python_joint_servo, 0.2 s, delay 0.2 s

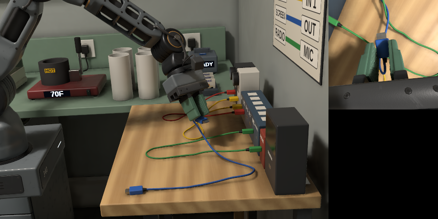R joints -5 27 101 -47 43 93, 580 -53 96, 32 -47 -82, -82 -57 1, 19. Torso joints 406. Camera 486 -998 442, 1 94 -33, 100 -4 -7
arm.servo_j([-0.079, 0.478, 1.766, -0.819, 0.751, 1.618])
arm.gripper.move(0.019)
torso.move(0.406)

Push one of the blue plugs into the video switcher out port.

arm.servo_j([-0.038, 0.486, 1.743, -0.577, 0.391, 0.850])
arm.gripper.move(0.000)
